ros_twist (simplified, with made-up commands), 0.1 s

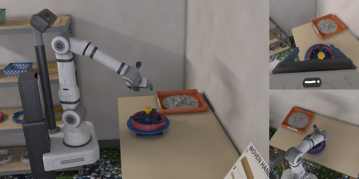R 440 12 268, 37 66 -65, 87 -49 0, 110. Base. Camera 45 -1660 1002, 19 90 -40, 97 -23 -4

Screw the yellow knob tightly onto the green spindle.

finished: true
